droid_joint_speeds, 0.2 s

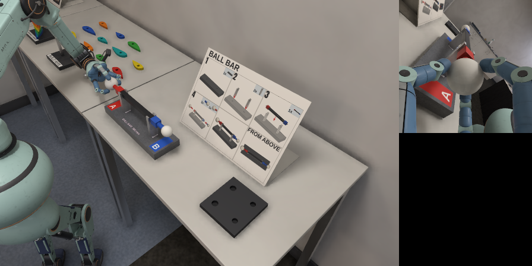R joints 19 54 95 -60 100 -130, 273 -332 111, -77 -64 -1, -61 73 31, 44, tips 0 -31 146, 26 15 146, -26 15 146. Torso joints 280. Base. Camera -741 -649 820, 72 -2 -70, -3 -100 0

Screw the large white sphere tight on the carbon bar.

[0.01, 0.01, -0.02, 0.02, 0.02, 2.09, 0.79, 0.000, 0.000, 0.000, 0.000, 0.000, 0.000, 0.000, 0.000, 0.000, 0.000, 0.000, 0.000, 0.00]
